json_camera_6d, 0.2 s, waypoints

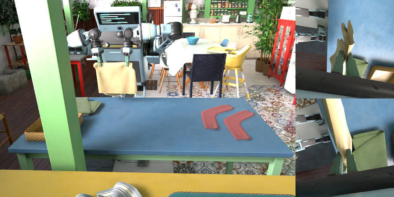R -331 -238 1573, 10 93 37, -11 38 -92, 10. L -141 -235 1549, -7 92 39, -12 38 -92, 8. Base. Camera 663, -2 -92 -38
{"right": {"position": [-0.331, -0.238, 1.573], "rotation": [0.989, -0.054, -0.136, -0.106, 0.375, -0.921], "gripper": 0.010}, "left": {"position": [-0.141, -0.235, 1.549], "rotation": [0.990, 0.113, -0.081, -0.118, 0.375, -0.919], "gripper": 0.008}, "base": [0.000, 0.000, 0.000]}

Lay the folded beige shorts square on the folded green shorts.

{"right": {"position": [-0.330, -0.239, 1.574], "rotation": [0.989, -0.053, -0.135, -0.105, 0.375, -0.921], "gripper": 0.005}, "left": {"position": [-0.140, -0.236, 1.549], "rotation": [0.990, 0.114, -0.081, -0.118, 0.374, -0.920], "gripper": 0.005}, "base": [-0.003, -0.031, -0.006]}
